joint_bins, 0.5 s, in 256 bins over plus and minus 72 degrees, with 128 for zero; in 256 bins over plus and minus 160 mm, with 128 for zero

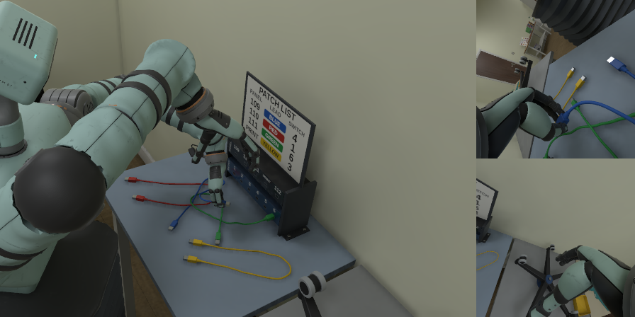R joints 138 48 -88 104 -109 98 -126, 405 0 1309, 0 0 -100, 100 0 0, 81, tips 13 -10 103, 18 89 104, 3 90 105. L joints 10 73 -23 99 124 -63 -76, 395 364 876, 30 0 -95, 0 100 0, 10, tips 12 -27 104, 21 -49 105, 6 -50 105. Torso joints 306. Base. Camera 420 -664 1824, 1 80 -61, 100 4 8

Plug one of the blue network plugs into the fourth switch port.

128 128 128 128 128 128 128 255 128 128 128 128 128 128 128 128 128 125 129 125 133 78 165 187 0 129 128 128 128 128 128 128 128 128 128 128 128 128
